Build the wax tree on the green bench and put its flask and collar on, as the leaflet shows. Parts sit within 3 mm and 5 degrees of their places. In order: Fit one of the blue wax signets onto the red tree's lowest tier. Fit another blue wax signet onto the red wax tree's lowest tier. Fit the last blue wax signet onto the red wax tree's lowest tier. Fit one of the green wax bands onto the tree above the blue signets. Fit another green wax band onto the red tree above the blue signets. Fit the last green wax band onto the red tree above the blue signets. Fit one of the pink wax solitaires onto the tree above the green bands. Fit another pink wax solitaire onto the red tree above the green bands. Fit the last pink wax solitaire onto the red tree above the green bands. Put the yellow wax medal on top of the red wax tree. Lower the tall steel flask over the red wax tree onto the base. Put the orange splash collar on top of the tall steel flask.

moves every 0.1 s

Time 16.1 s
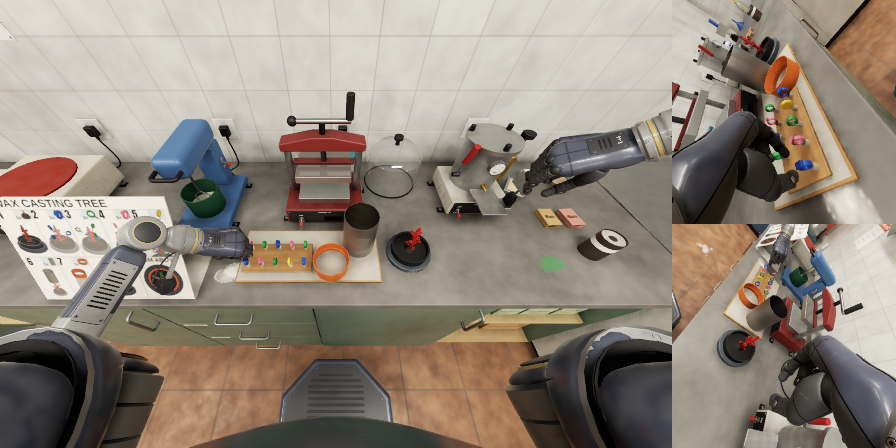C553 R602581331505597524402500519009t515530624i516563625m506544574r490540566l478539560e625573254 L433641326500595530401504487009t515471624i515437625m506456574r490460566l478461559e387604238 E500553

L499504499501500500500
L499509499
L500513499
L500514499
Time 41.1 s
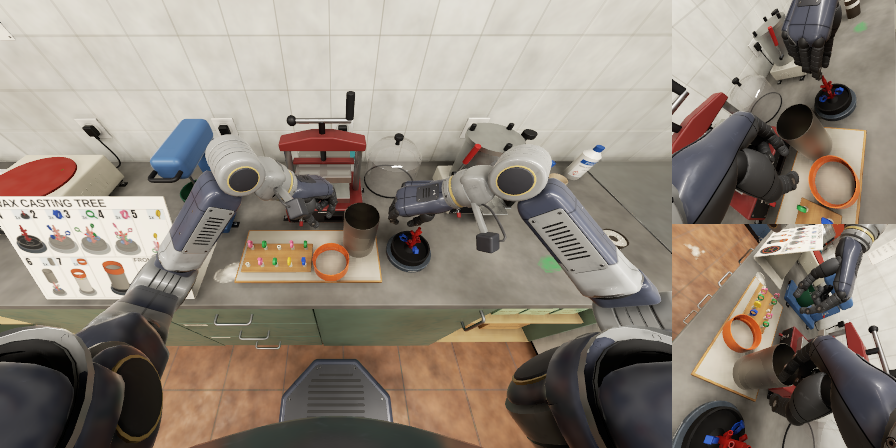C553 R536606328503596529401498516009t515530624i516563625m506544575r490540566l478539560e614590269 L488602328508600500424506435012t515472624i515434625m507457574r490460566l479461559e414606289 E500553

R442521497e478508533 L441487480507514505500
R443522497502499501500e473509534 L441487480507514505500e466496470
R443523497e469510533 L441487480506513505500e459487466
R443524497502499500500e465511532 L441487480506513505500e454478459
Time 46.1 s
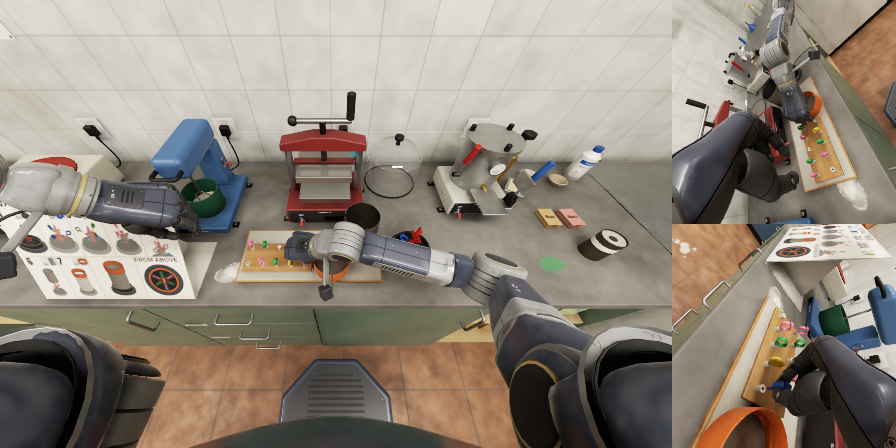C553 R476643326500594535401496512000t515539624i517551625m506544569r490540561l479539556e578607294 L427588309495597524402500480012t515472624i515434625m507457574r490460566l479461559e379589244 E500553

R504473500499501501500
R511468501498503502500e508486508
R519466503496505502500
R527468506494507503500
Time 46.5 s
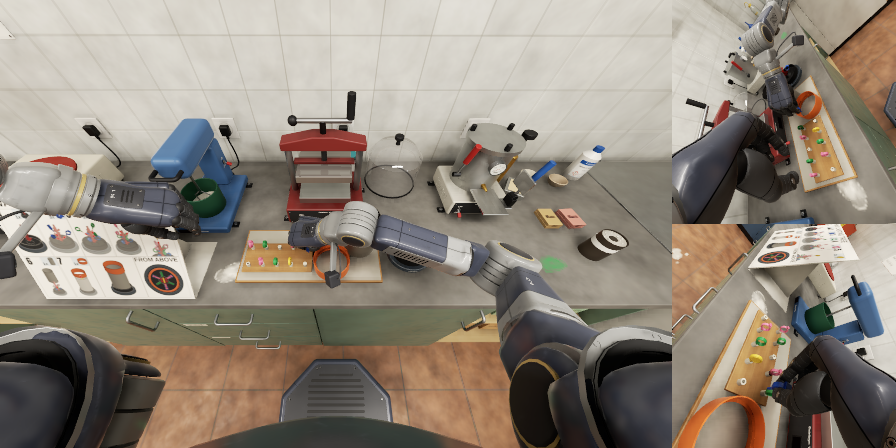C553 R482629328499595530402493518000t515539624i517551625m506544567r490541560l479540554e582601296 L427588309495597524402500480012t515472624i515434625m507457574r490460566l479461559e379589244 E500553

R534471508493510504500
R542470510492512505500
R546469511491513505500
R546470511490513505500e526491486
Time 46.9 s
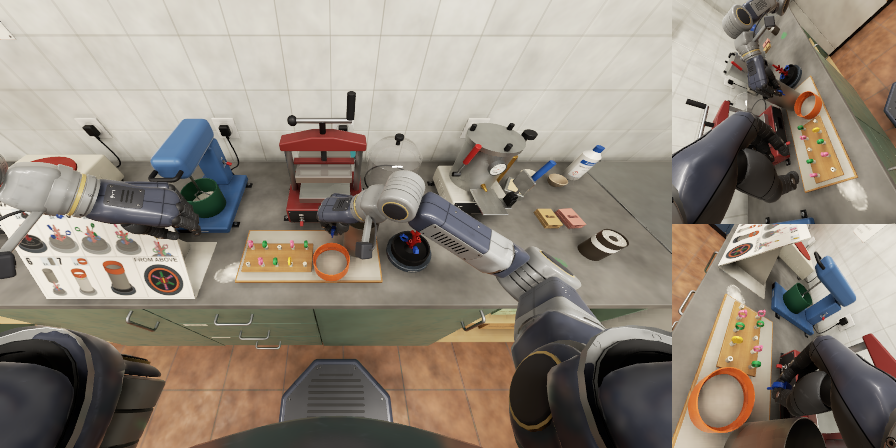C553 R500616332496598518408490537000t515539624i517551625m506544567r490541560l479540554e592599291 L427588309495597524402500480012t515472624i515434625m507457574r490460566l479461559e379589244 E500553

R544473510490513505500e523491486
R541481509491512505500e520495485
R540489509492511504500
R542496510491512504500
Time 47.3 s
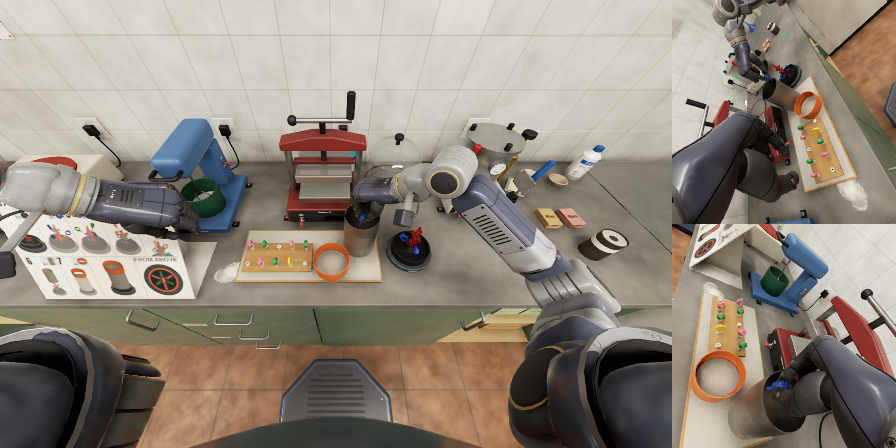C553 R518609336491599506417489555000t515539624i517551625m506544567r490541560l479540554e602597284 L427588309495597524402500480012t515472624i515434625m507457574r490460566l479461559e379589244 E500553

R547500511490513505500
R553504513490515506500e513506474
R557507514489516507500e512504475
R557508513488516507500e510503479
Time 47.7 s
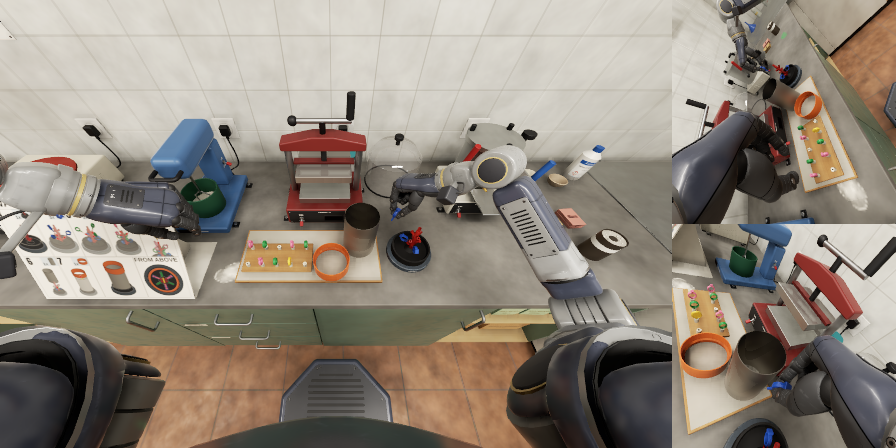C553 R541611342480598492433492574000t515539624i517551625m506544567r490541560l479540554e608600272 L427588309495597524402500480012t515472624i515434625m507457574r490460566l479461559e379589244 E500553

R555509512488516506500e507502484
R549511511490514505500e505501488
R542514509492512504500e504500491
R536519508493510504500
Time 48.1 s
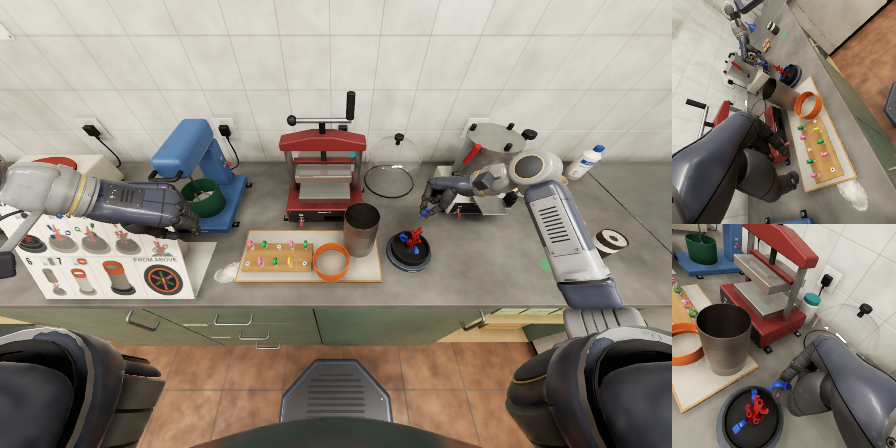C553 R562617347470594483450500587000t515539624i517551625m506544567r490541560l479540554e610601266 L427588309495597524402500480012t515472624i515434625m507457574r490460566l479461559e379589244 E500553

R531524507494509503500
R523529504495507502500
R515532502496505502500
R505532498498504501500
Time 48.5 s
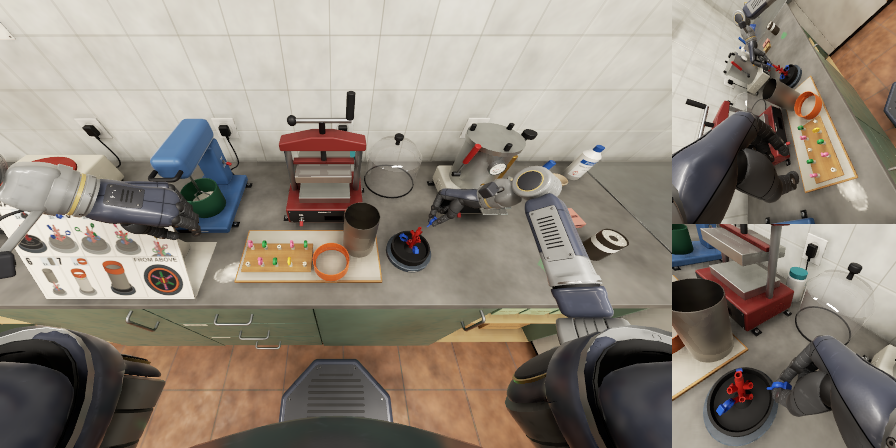C553 R571630349464591479459505591000t515539624i517551625m506544567r490541560l479540554e608605263 L427588309495597524402500480012t515472624i515434625m507457574r490460566l479461559e378589244 E500553

R497530494499503500500e493512490
R492522493499501500500
R492514494
R494507496
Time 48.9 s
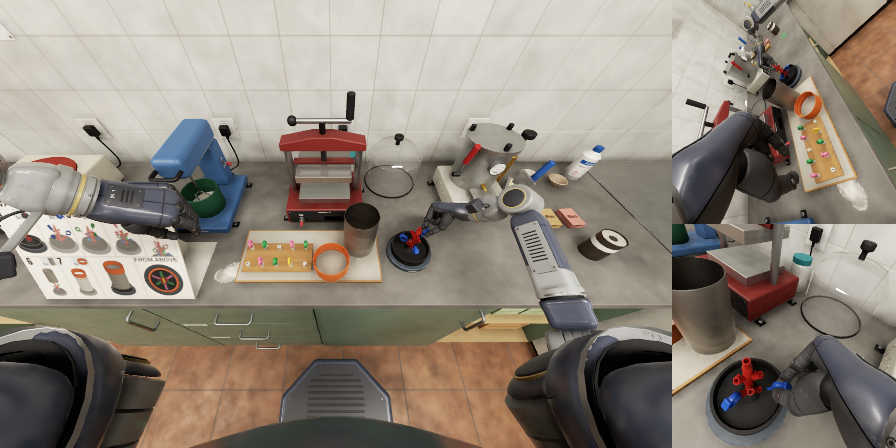C553 R568639346463591479460506592000t515539624i517551625m506544567r490541560l479540554e605610259 L427588309495597524402500480012t515472624i515434625m507457574r490460566l479461559e379589244 E500553

hold
hold
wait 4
R499500498
hold
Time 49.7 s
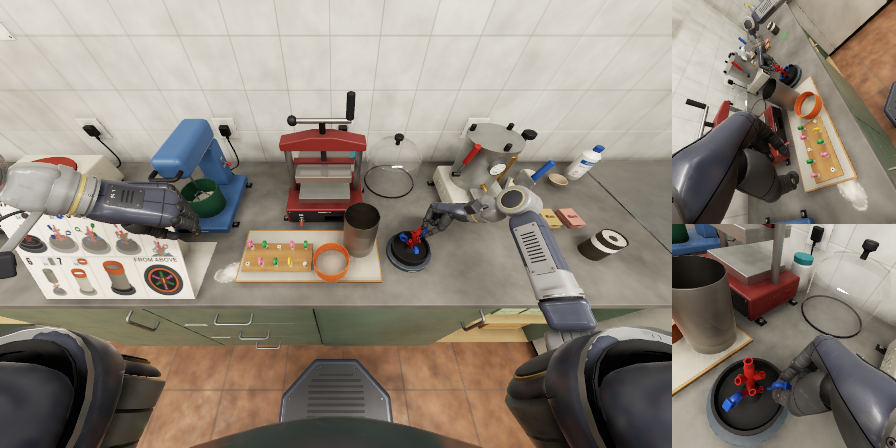C553 R567639346464591479460506592000t515539624i517551625m506544567r490541560l479540554e605610259 L427588309495597524402500480012t515472624i515434625m507457574r490460566l479461559e379589244 E500553

hold
hold
R499501499501499499500t502507498r499501499l500500499
R497502498501499498500
R496503497
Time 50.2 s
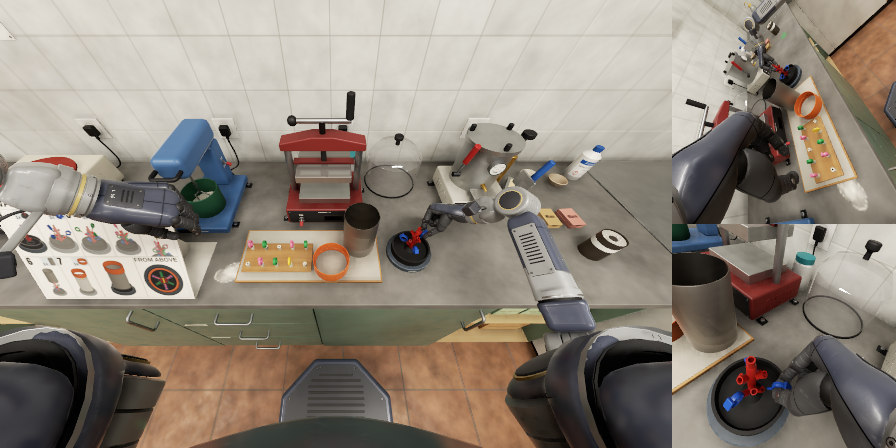C553 R567640346465591479460506591000t515539624i517551625m506544567r490542559l479540554e605610259 L427588309495597524402500480012t515472624i515434625m507457574r490460566l479461559e379589244 E500553

R497504497
R497504497499500500500
R497503497499500501500
R498504498499500502500
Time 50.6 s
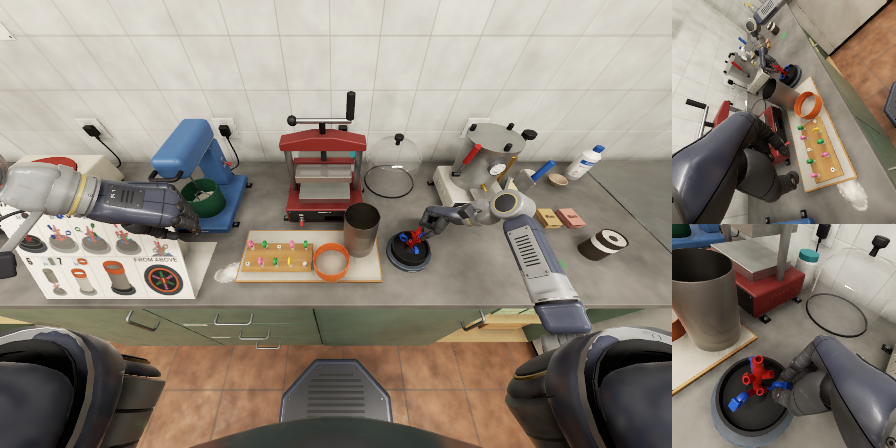C553 R565642345465591478460506591000t515539624i517551625m506544567r490542559l478540554e604611258 L427588309495597524402500480012t515472624i515434625m507457574r490460566l479461559e379589244 E500553

R498504498499500502500
R497503498499500502500
R498502498499500502500
R500502499498500504500
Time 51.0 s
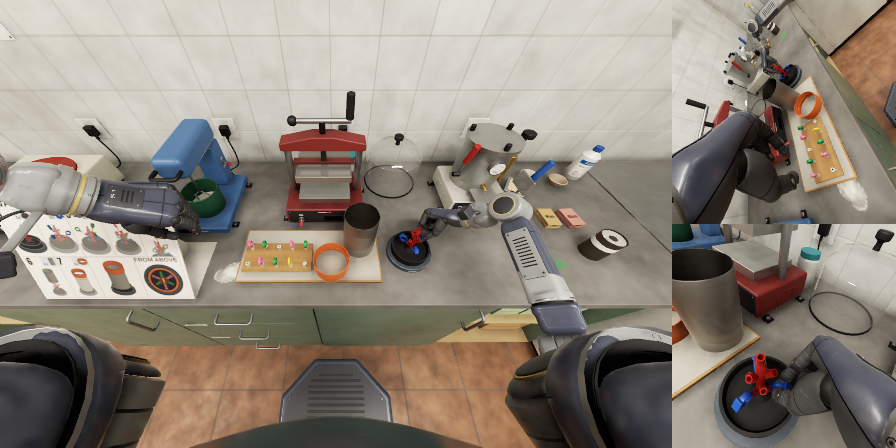C553 R564643344462590477459507591000t515539624i517551625m506544567r490542559l478540554e603612258 L427588309495597524402500480012t515472624i515434625m507457574r490460566l479461559e379589244 E500553

R501502500496500507500
R501501500497500506500
R501500499498500503500
hold
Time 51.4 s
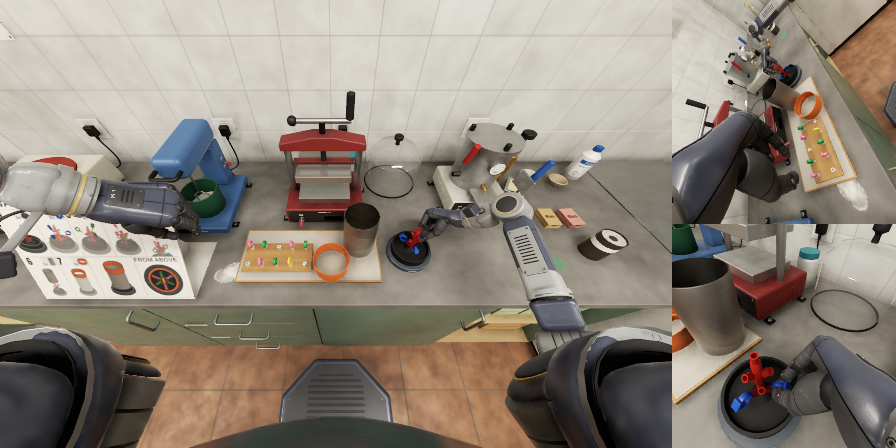C553 R564644344455585473459508591000t515539624i517551625m506544567r490542559l478540554e603612259 L427588309495597524402500480012t515472624i515434625m507457574r490460566l479461559e379589244 E500553

hold
Rt501505499i500496499
Rt500502500i500499500
Rt500499500i500501500
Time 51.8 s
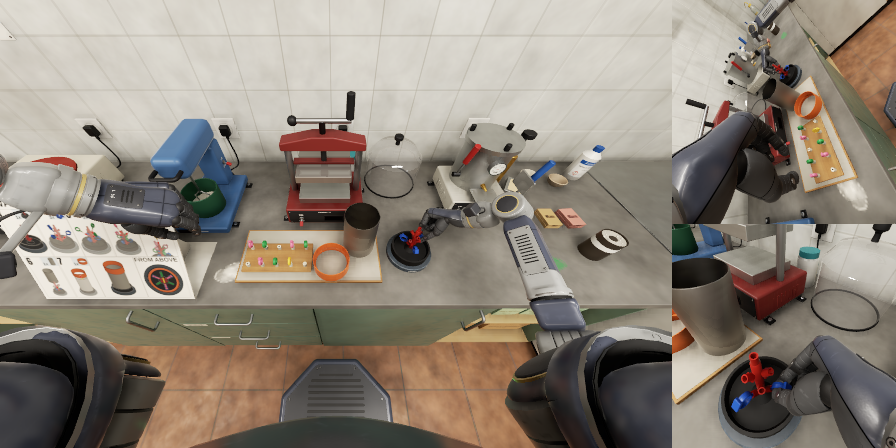C553 R564643344455585472459508591000t515539625i516552626m506544567r490542559l478540554e603612259 L427588309495597524402500480012t515472624i515434625m507457574r490460566l479461559e379589244 E500553

Rt500498500i500501500
Rt501497499i500503499
R500500499t501497499i499508501
Rt500490499i498515498m500500503r500500502l500500502
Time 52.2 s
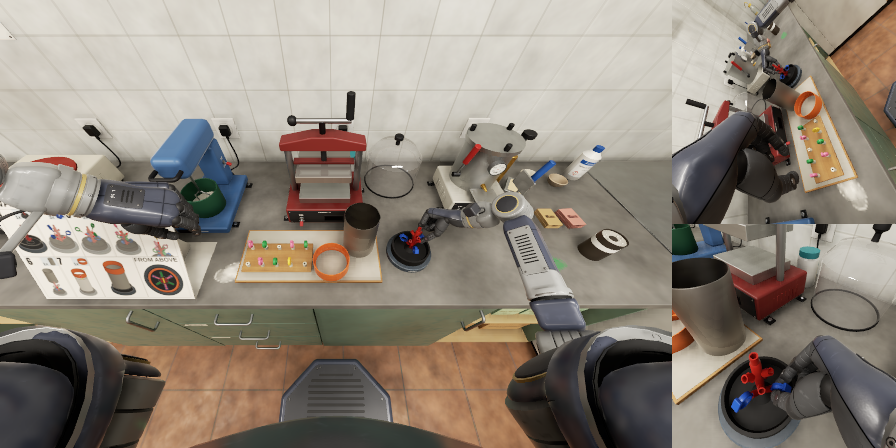C553 R564644344455585472459508591000t516535624i516554626m506544567r490542559l478540554e603612259 L427588309495597524402500480012t515472624i515434625m507457574r490460566l479461559e379589244 E500553

Rt499492500i498513499m500500505r500501503l500500503
Ri499507499m500500505r500501504l500500503
Rt500499500i500502501m500499503r500500502
Rm500500502r500500502l500500502
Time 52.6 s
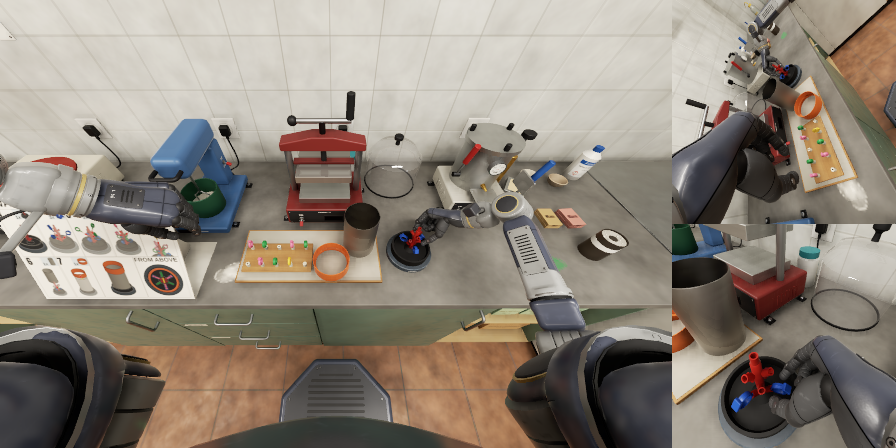C553 R564644344455585472459508591013t515527624i515567625m506543573r490542563l478540557e603612259 L427588309495597524402500480012t515472624i515434625m507457574r490460566l479461559e379589244 E500553

Rm500500502
R501498500r500500501
R504492502r500499501
R508484504
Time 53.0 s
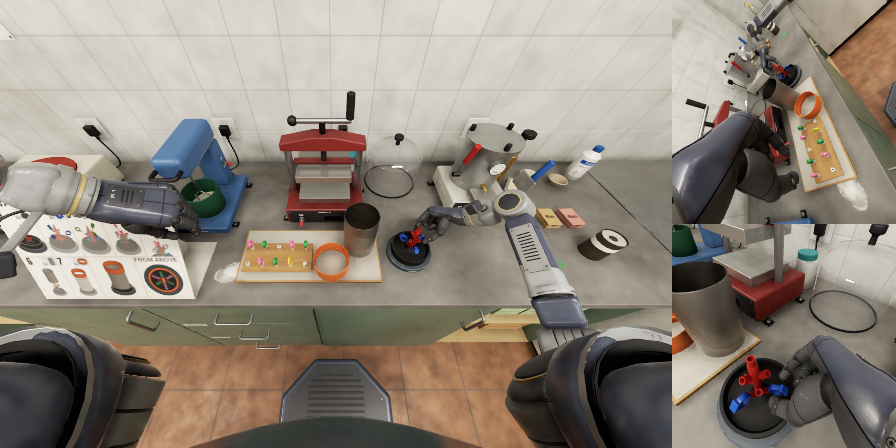C553 R566641345455585473459508591013t515527624i515566626m507544574r490542564l478540558e603611260 L427588309495597524402500480012t515472624i515434625m507457574r490460566l479461559e379589244 E500553

R511475505r500499501l501499501
R512469506r500499501e512482511
R506468505501499500500e511482510
R499469502502498500500r500499501e508487508
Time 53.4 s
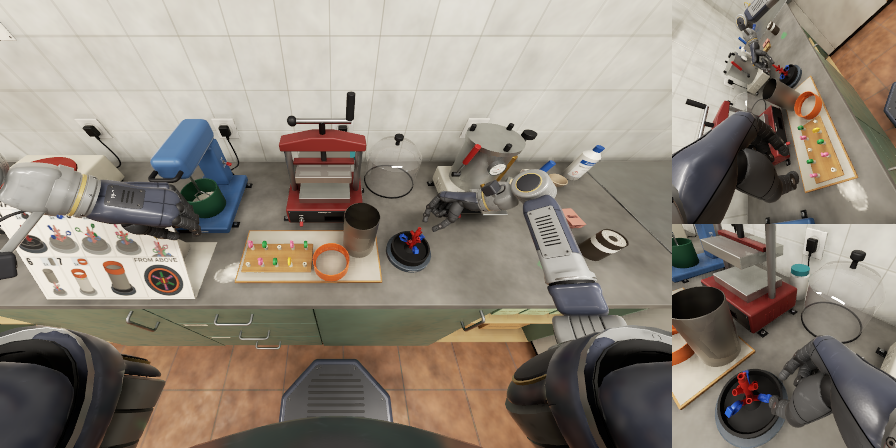C553 R569628348456585473458507591013t515527624i515566626m507544574r490541566l479539559e607605264 L427588309495597524402500480012t515472624i515434625m507457574r490460566l479461559e379589244 E500553

R494472499502498499500
R490475498502498499500
R486479498503497499500
R481482498504496498500
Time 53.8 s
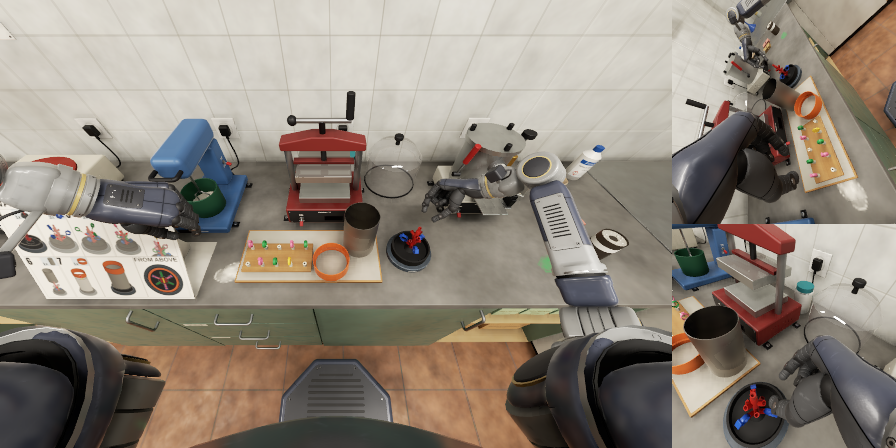C553 R564618348459587475454504589013t515527624i515566626m507544574r490540566l479539559e609601267 L427588309495597524402500480012t515472624i515434625m507457574r490460566l479461559e379589244 E500553

R474487498506495497500
R469490497507494496500e498498507
R466492496507493496500e497498508
R465493497508493496500e495499510
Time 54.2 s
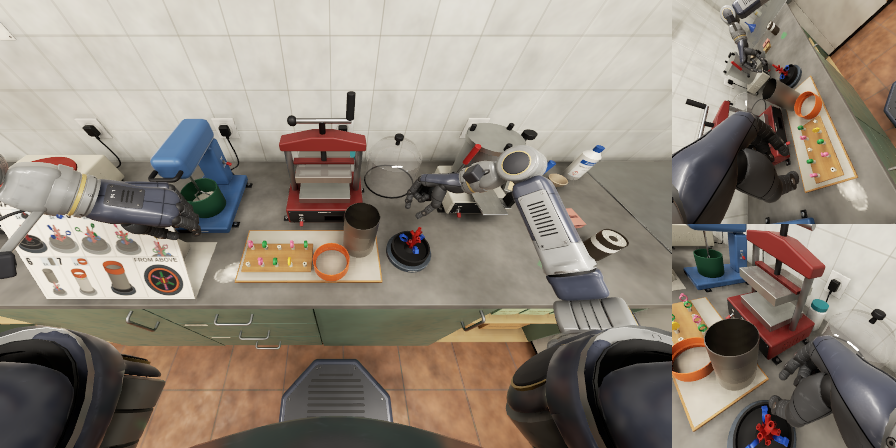C553 R550614347466592480446498584013t515527624i515566626m507544574r490540566l479539559e608601270 L427588309495597524402500480012t515472624i515434625m507457574r490460566l479461559e379589244 E500553

R460493496509492495500e494499513
R455492496510491495500e492497517
R447493495512489494500e489496522
R440494494513487493500e485494528
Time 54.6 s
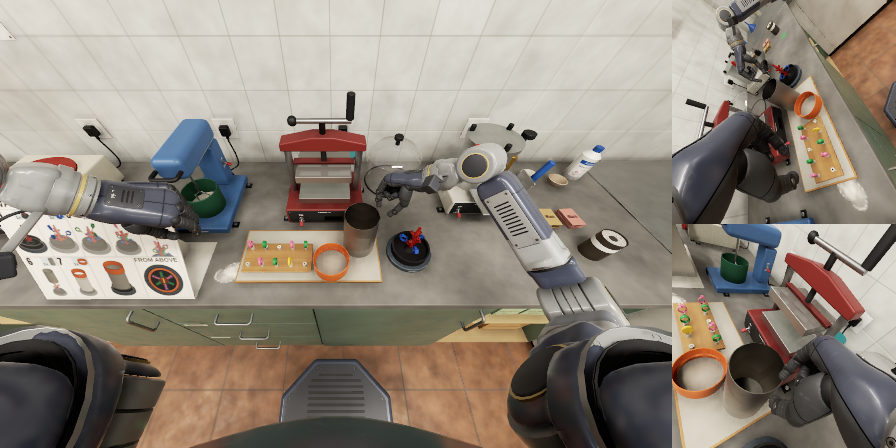C553 R529611346477597492433491574013t515527624i515566626m507544574r490540566l479539559e605599277 L427588309495597524402500480012t515472624i515434625m507457574r490460566l479461559e379589244 E500553

R437497494514487492500e481493532
R436500494514487492500e476492533
R437505494514487493500e472493532
R438510494514487493500e468494530
